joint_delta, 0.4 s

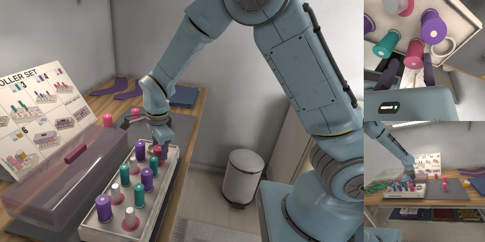R joints -4 35 -23 112 10 43 97, 520 -107 122, 0 -1 -100, 65 -76 1, 55. Torso joints 526. Base. Camera 364 413 523, 13 -86 -50, -98 -19 7

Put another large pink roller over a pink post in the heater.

R542497496410508582487500
